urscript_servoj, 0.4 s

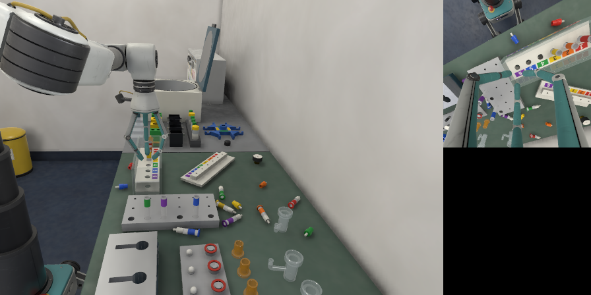R joints 70 25 -96 115 67 -85 52, 456 15 140, 2 0 -100, 77 64 1, 29, tips 0 -21 199, 18 11 199, -18 11 199. Torso joints 511. Base. Camera 569 -812 541, 13 91 -40, 99 -11 8
servoj([1.2256, 0.4425, -1.6709, 1.9988, 1.1635, -1.4833, 0.9030])
rq_move(213)
set_thumb([0.000, -0.021, 0.199])
set_index([0.018, 0.011, 0.199])
set_middle([-0.018, 0.011, 0.199])
set_torso([0.511])
set_base([0.000, 0.000, 0.0000])

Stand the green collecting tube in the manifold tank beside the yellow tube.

servoj([1.1611, 0.6993, -1.5549, 2.0891, 1.1732, -1.5121, 1.5158])
rq_move(212)
set_index([0.018, 0.010, 0.199])
set_middle([-0.018, 0.010, 0.199])
set_torso([0.510])
set_base([0.000, 0.000, -0.0001])
